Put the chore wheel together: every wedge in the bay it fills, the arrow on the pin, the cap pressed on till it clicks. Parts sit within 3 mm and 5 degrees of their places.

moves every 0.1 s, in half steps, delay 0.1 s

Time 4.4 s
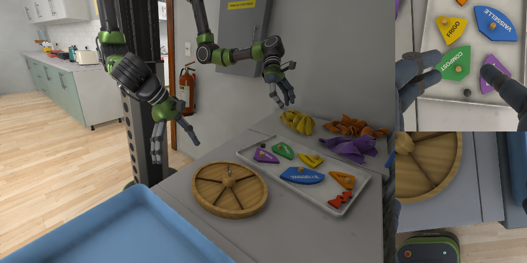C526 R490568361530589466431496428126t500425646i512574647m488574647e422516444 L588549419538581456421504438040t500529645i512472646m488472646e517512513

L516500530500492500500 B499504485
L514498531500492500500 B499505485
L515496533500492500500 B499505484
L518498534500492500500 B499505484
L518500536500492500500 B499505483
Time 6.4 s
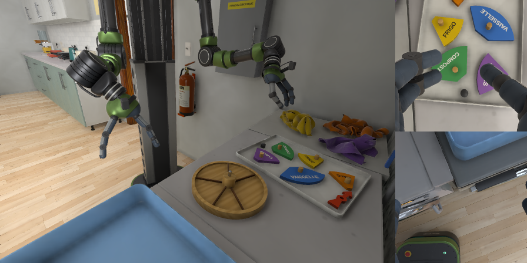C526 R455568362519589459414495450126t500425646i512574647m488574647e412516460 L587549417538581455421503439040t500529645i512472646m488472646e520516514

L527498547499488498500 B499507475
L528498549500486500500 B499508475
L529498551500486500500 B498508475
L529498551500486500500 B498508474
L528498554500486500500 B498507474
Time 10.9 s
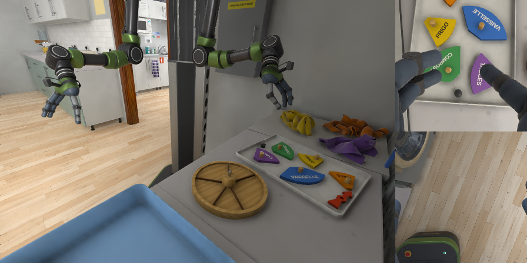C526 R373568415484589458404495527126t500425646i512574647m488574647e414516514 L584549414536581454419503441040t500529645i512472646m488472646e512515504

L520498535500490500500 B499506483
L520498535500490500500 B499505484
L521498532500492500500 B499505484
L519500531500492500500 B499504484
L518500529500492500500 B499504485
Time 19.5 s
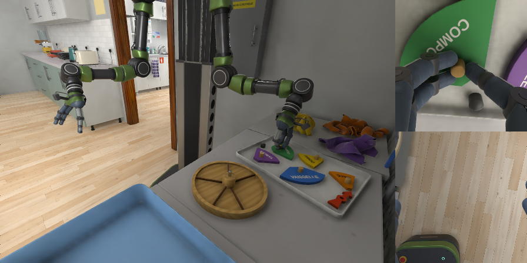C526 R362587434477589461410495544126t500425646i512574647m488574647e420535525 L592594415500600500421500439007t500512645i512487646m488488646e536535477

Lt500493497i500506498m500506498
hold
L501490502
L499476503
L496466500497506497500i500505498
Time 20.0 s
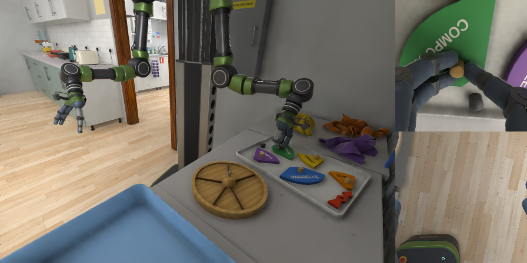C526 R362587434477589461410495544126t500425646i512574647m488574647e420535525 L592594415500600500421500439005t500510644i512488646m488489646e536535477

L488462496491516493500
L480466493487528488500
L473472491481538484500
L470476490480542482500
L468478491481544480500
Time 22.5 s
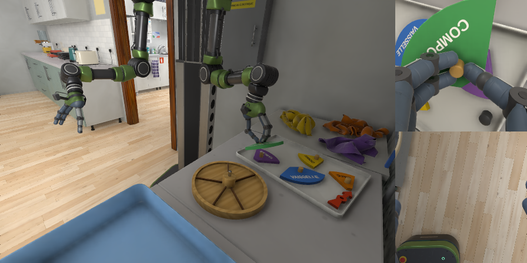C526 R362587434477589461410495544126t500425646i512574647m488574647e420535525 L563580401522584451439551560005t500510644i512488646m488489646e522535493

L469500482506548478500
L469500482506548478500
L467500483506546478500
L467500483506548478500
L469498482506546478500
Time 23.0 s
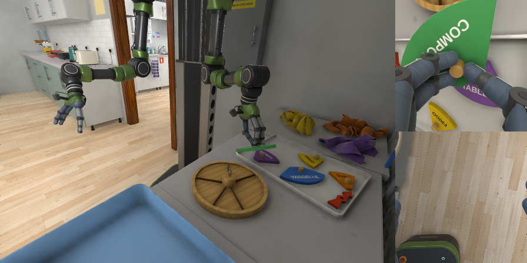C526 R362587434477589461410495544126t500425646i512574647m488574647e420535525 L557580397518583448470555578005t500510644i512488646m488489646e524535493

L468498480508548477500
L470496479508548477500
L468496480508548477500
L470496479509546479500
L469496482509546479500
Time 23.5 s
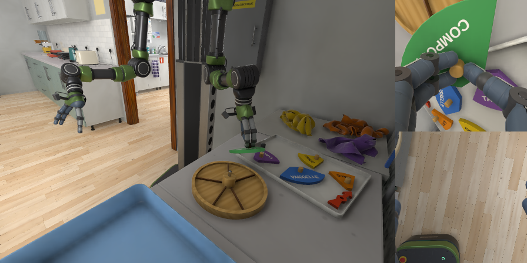C526 R362587434477589461410495544126t500425646i512574647m488574647e420535526 L551580393514584447505552585005t500510644i512488646m488488646e526535491

L469496482511546478500
L469494482511548478500
L470494479511548478500
L470494479512548480500
L470496479512548482500
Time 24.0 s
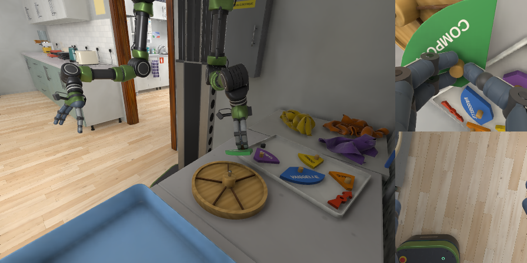C526 R362587434477589461410495544126t500425646i512574647m488574647e420535526 L545580389510586450536544582005t500510644i512488646m488488646e527536488

L468496480512548482500
L470494479515548483500t500496499i500506498m500505498
L468494480515548483500
L470494479518546484500
L470496479518546484500
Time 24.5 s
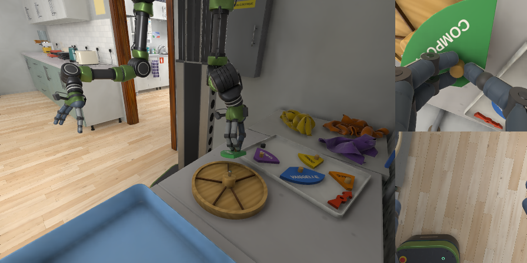C526 R362587434477589461410495544126t500425646i512574647m488574647e420535526 L538579385505590456568529567005t500510645i512489646m488489646e527536483

L471498481518548486500
L473498481519548488500
L473498481520548490500
L472498479522546489500
L472498479522546491500
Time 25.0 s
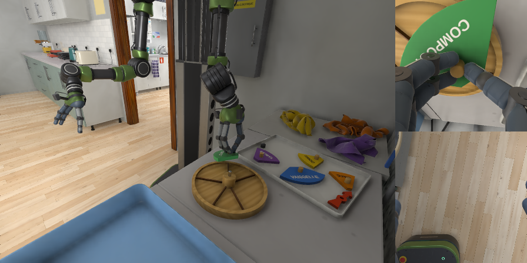C526 R362587434477589461410495544126t500425646i512574647m488574647e420535526 L533579380501594467589515544005t500511645i512489646m488489646e526536476

L472500479523546493500
L474502478526546494500
L476502477526546496500
L476506477527546498500
L478510477528544500500
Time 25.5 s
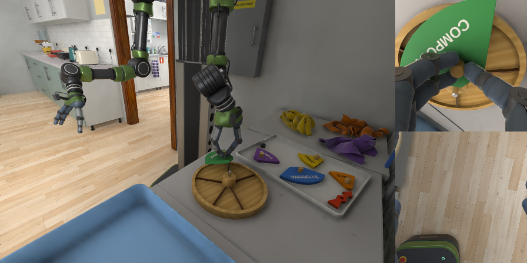C526 R362587434477589461410495544126t500425646i512574647m488574647e420535526 L527580376498599484599505516005t500511645i512489646m488489646e525535467

L480512476527542502500
L484516476525538503500
L488520481520530503500
L494526485516520502500
L497524493509512501500
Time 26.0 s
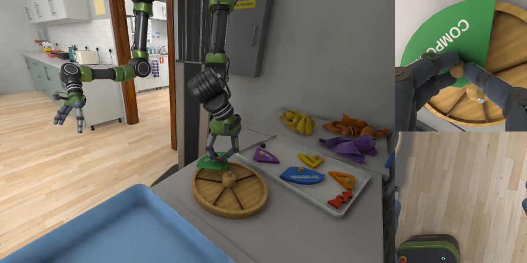C526 R362587434477589461410495544126t500425646i512574647m488574647e420535526 L523583372495600503599505489005t500511645i512489646m488489645e523532457

L499518496
L500510500
hold
hold
hold
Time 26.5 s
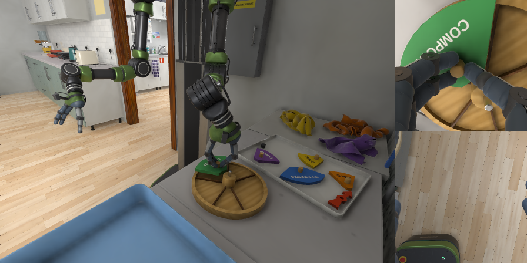C526 R362587434477589461410495544126t500425646i512574647m488574647e420535526 L523586370495600507598506484005t500511645i512489646m488489645e523531455

L503510497506502504500
L506518493509502507500
L507520491
L506516493506500504500
L505510496
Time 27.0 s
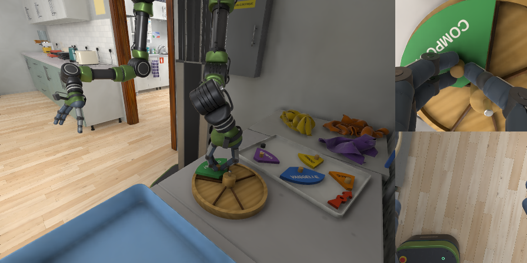C526 R362587434477589461410495544126t500425646i512574647m488574647e420535526 L523589369492599511598510483005t500511645i512489646m488489645e523531452

hold
L502502499
L503504501499500498500
L501504502497500497500
L500506504491500495500
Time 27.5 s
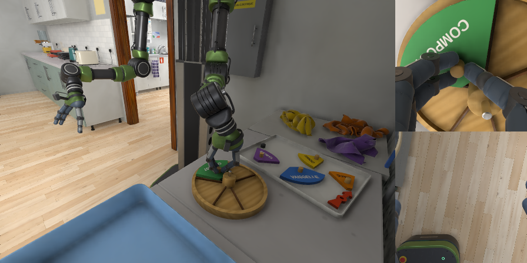C526 R362587434477589461410495544126t500425646i512574647m488574647e420535526 L524590369492599512598510483005t500511645i512489646m488489645e523530451

L498504505489500494500
L498504505488500492500
L498502505
hold
hold
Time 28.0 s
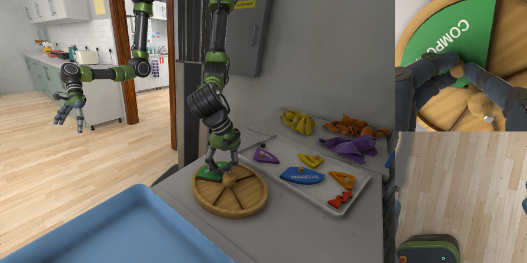C526 R362587435477589461410495544126t500425646i512574647m488574647e420535526 L524592369496600506598504483005t500510645i512489646m488489645e522531454

hold
L501498502t500496498i500504498m500503499
Lt500499500i500501500m500501500
L501496502t500501500i500499500m500499500
L501494502t500502500i500498500m500498500
L501484502t500504500i500497500m500497500
L501472502497500499500t500504500i500496500m500496500
L506464504487502499500t500513500i500487500m500487500
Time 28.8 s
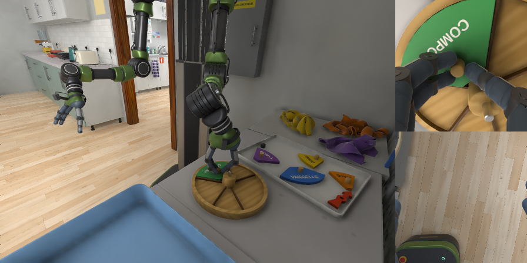C526 R362587434477589461410495544126t500425646i512574647m488574647e420535526 L523591369497600505598504483009t500513645i512487646m488487646e522531454

L510462509476502499500t500514500i500487500m500487500
L517468515464504497500t500512500
L520474518455504496500
L525482520451506496500m500498501
L527488519448506495500m500499501
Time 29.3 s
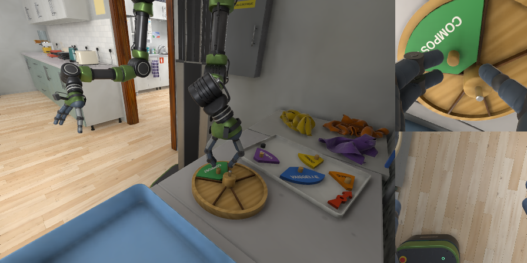C526 R362587434477589461410495544126t500425646i512574647m488574647e420535526 L525585370498599489598500481038t500528645i512473646m488473646e524534465

L532492522450506492500
L537494522449506490500
L543496526450508488500
L553498531451510485500
L573502542461514477500
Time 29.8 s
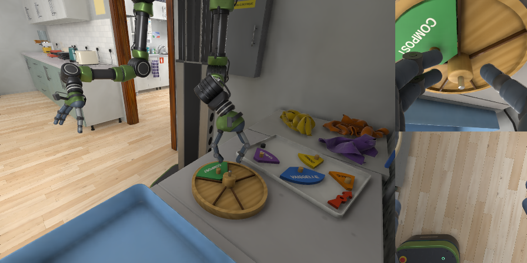C526 R362587434477589461410495544126t500425646i512574647m488574647e420535526 L532583373503590457597487479040t500529645i512473646m488472647e528536486

L592504552473518470500
L603506560494520468500
L604506562513520469500
L595506561531518475500
L583502557540516482500
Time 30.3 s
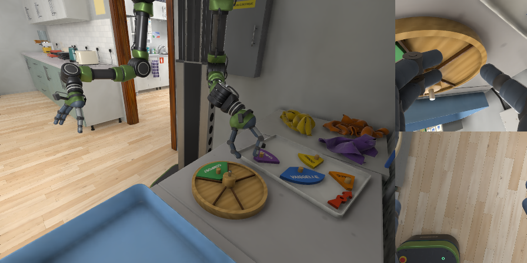C526 R362587435477589461410495544126t500425646i512574647m488574647e420535525 L549584382511582443590467471040t500529645i512473646m488472647e527533505

L570504558546516490500
L561502556546516497500
L553502552544516502500
L546502546540514503500
L536502537532512505500
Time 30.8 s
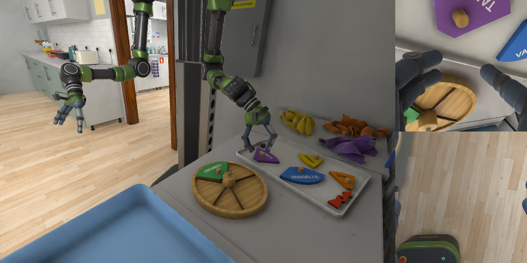C526 R362587434477589461410495544126t500425646i512574647m488574647e420535525 L563585394512594467583472452040t500529645i512473646m488472647e522533505

L528502528525510503500
L520502518
L511502513509504501500
hold
hold
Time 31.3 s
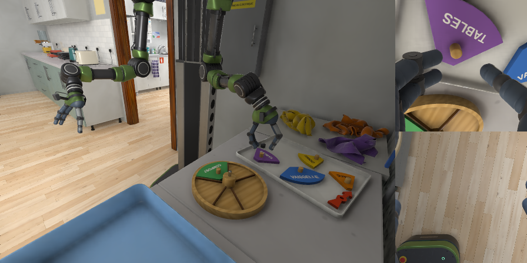C526 R362587434477589461410495544126t500425646i512574647m488574647e420535525 L568585399508598482581483443040t500529645i512473646m488472647e521534501

hold
hold
L504506499508500503500t500496501i500504501m500506500
L505514496516500509500
L506524493524500512500t500496500i500504500
L504530494524500512500t500494500i500506500m500506500
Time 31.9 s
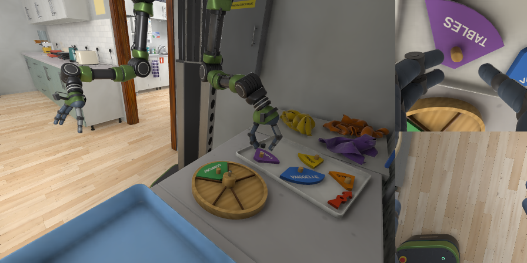C526 R362587435477589461410495544126t500425646i512574647m488574647e420535525 L569586400507599486581486442034t500526646i512475647m488476647e521534499

L504534494522500511500t500494500i500506500m500506500
L502532499516500507500t500495500i500505500m500506500
L502526499t500494500i500506500m500506500
L501518502t500494500i500506500m500506500
L501510502t500495500i500506500m500506500
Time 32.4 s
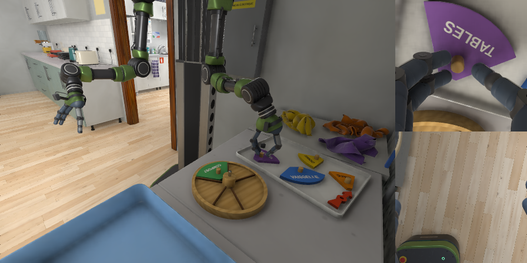C526 R362587434477589461410495544126t500425646i512574647m488574647e420535526 L569593399500600499581499441019t500519646i512482647m488484647e524535491

Lt500494500i500506500m500505500
L501502502t500497499i500502499m500502499
Lt500494498i500504498m500505498
Lt500492496i500506497m500507497
Li500507498
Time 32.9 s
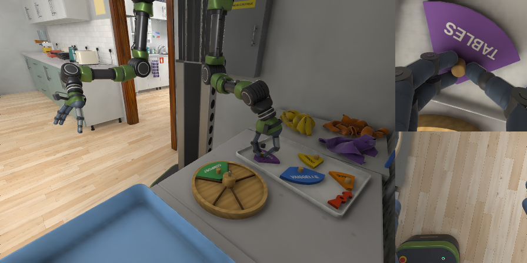C526 R362587434477589461410495544126t500425646i512574647m488574647e420535526 L569594399500600500581500441006t500512645i512488646m488490646e524536490

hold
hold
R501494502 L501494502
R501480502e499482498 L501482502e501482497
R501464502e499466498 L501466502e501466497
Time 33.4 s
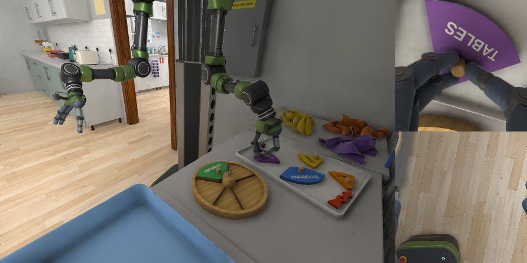C526 R362587434477589461410495544126t500425646i512574647m488574647e420535526 L569594399500600500581500441004t500511644i512489646m488492646e524536490

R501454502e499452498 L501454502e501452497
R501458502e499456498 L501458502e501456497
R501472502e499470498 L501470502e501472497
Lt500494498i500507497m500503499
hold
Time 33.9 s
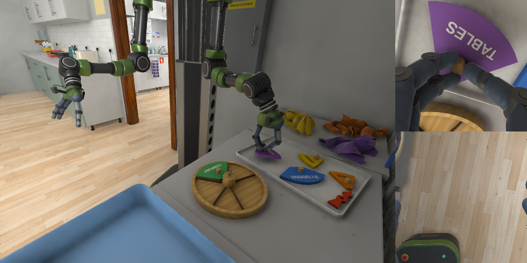C526 R362580434477589461410495544126t500425646i512574647m488574647e420528526 L569587399500600500581500441003t500511644i512489647m488493645e524529490

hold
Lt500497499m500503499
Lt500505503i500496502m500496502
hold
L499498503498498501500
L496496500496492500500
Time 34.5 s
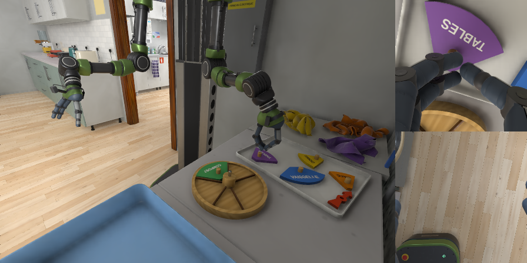C526 R362579434477589461410495544126t500425646i512574647m488574647e420527525 L569587399500600500581500441000t500509645i512492645m488493646e524528490

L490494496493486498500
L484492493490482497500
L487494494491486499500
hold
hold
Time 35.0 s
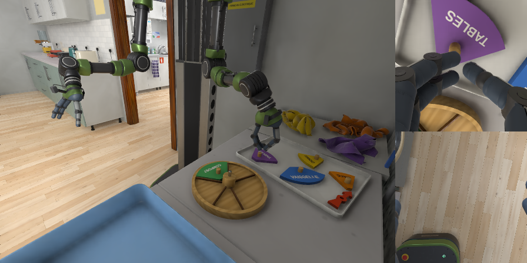C526 R362579434477589461410495544126t500425646i512574647m488574647e420527525 L567586398501600496585497448003t500510645i512491646m488491647e524528492

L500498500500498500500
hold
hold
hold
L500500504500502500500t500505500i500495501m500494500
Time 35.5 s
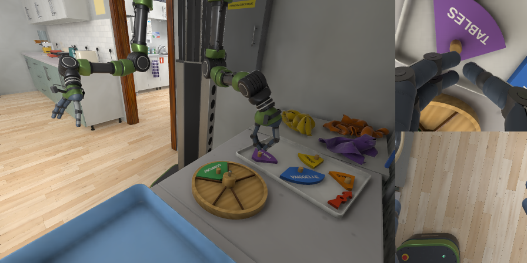C526 R362579434477589461410495544126t500425646i512574647m488574647e420527525 L567586398501600495586496450003t500510645i512491646m488491647e524528492

L501500508500506500500t500514500i500486501m500486500
L500502511500508500500t500518500i500482500m500482500
L501502513500510500500i500486500
L501502513500512500500
L501502513499512498500
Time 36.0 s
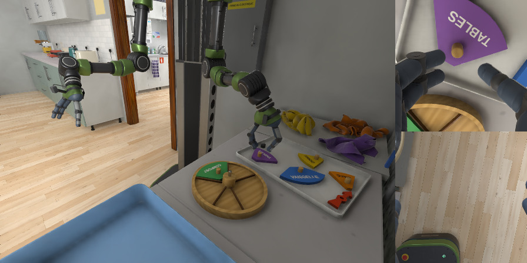C526 R362579434477589461410495544126t500425646i512574647m488574647e420527525 L567586399501600495584496446037t500528646i512474647m488474647e524528493

L501502513499512498500
L503502512500510500500
L501502508500508500500
L501502508
hold
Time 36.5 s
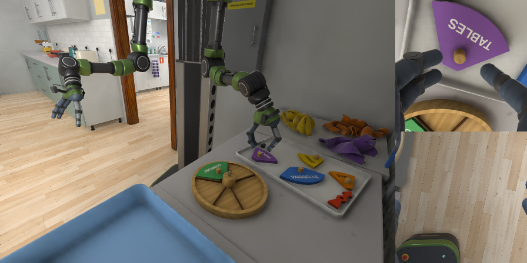C526 R362579434477589461410495544126t500425646i512574647m488574647e420527525 L567586401501600495580496440040t500529646i512472647m488472647e523528495

L501500504500502500500
hold
hold
hold
L502506499503500501500t500496500i500504500m500504500
L501514497504500500500t500495500i500505500m500505500
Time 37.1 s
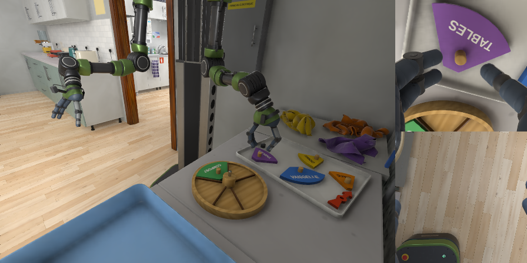C526 R362579434477589461410495544126t500425646i512574647m488574647e420527525 L567587401501600495579496439040t500529646i512473647m488472647e523527496

L502522495507500502500t500495500i500505500m500505500
L502526495507500502500t500495500i500505500m500505500
L502528495505500502500t500495500i500505500m500505500
L504528499t500495500i500505500m500505500
L502522499503500501500t500495500i500505500m500505500
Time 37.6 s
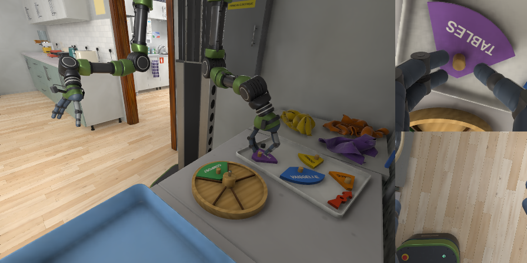C526 R362579434477589461410495544126t500425646i512574647m488574647e420527525 L567591400500600499579499439025t500521645i512480647m488480647e524528493

L503516501t500495500i500505500m500505500
Lt500495500i500505500m500505500
Lt500495500i500505500m500505500
Lt500495500i500505500m500505500
Lt500498499i500502499m500502499
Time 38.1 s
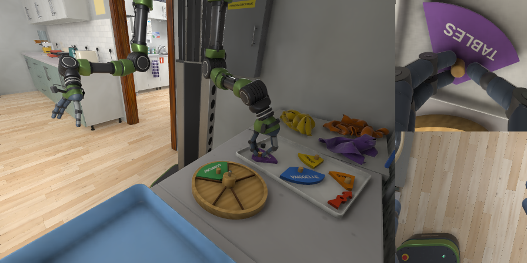C526 R362579434477589461410495544126t500425646i512574647m488574647e420527525 L567594400500600500579500439010t500514646i512487647m488487647e524528491

Lt500495498i500504498m500504498
Lt500492497i500506498m500506498
Lt500492497i500506498m500506498
hold
Li500506498
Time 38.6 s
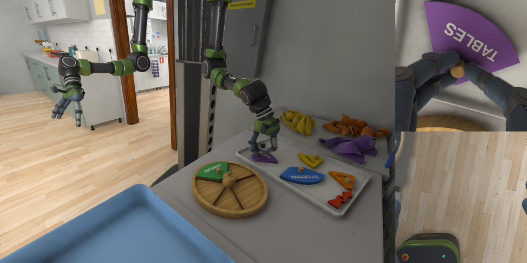C526 R362579434477589461410495544126t500425646i512574647m488574647e420527525 L567594400500600500579500439005t500511645i512489646m488489646e524528491

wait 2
L501482502
L498468501497498499500
L491458495490490497500
L483458490483480496500
L477462485474470495500
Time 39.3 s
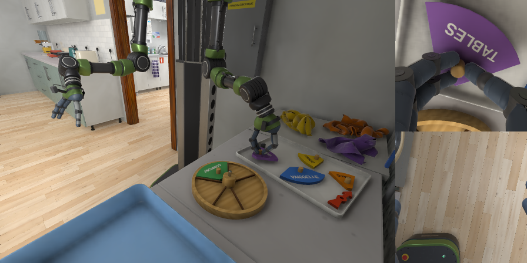C526 R362579434477589461410495544126t500425646i512574647m488574647e420527525 L567592400500600499580499440004t500511645i512490646m488489646e524528492

L472464483471464497500
L468468480469460497500
L465468477468458500500
L463474478469456504500
L463476478470456505500
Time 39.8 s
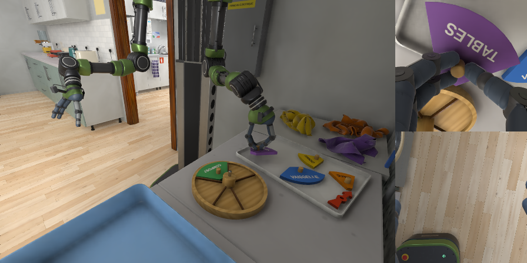C526 R362579434477589461410495544126t500425646i512574647m488574647e420527525 L562584395505598481592488462004t500511645i512490646m488489646e524527497

L463478478471456509500
L463480478472456511500
L463482476474456515500
L463482476474456517500
L463484476478456520500
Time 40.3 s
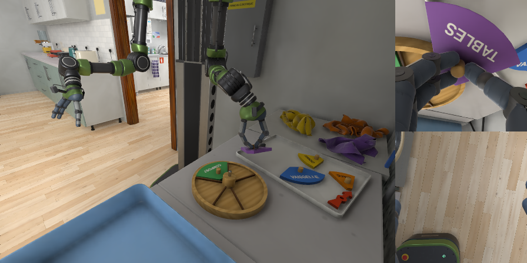C526 R362579434477589461410495544126t500425646i512574647m488574647e420527525 L554580390509593464599488493004t500511645i512490646m488489646e526527498

L461486477478456521500
L461488477481456523500
L461488477482458524500
L463488476485458527500
L461490477488458529500
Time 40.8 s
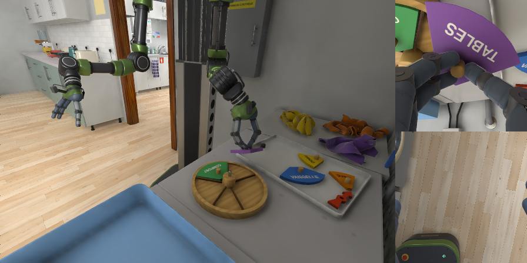C526 R362579434477589461410495544126t500425646i512574647m488574647e420527525 L547577385509588453597503524004t500511645i512490646m488489646e528528493

L463490476488458530500
L461492477491458532500
L461490477491458532500
L461492477494458533500
L462492474494458533500
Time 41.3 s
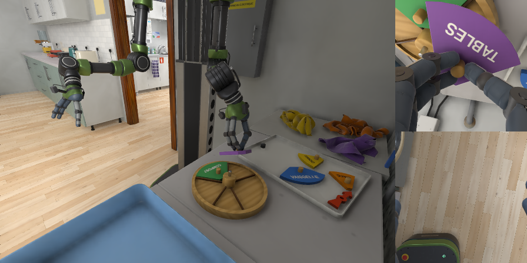C526 R362579434477589461410495544126t500425646i512574647m488574647e420527526 L539575380506585448584524549004t500511645i512490646m488489646e528528486

L463494476496458534500
L462492474496458534500
L463494476498460533500
L462494474498460533500
L464496475500460532500
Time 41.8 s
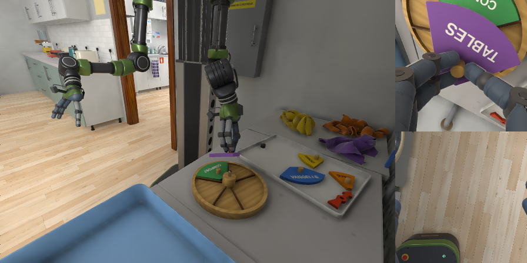C526 R362579434477589461410495544126t500425646i512574647m488574647e420527526 L531574374502584446559543569004t500511645i512490646m488489646e527528478

L464496475500458532500
L464498475501458534500
L466498475501458534500
L466500475502458533500
L469500476504458533500
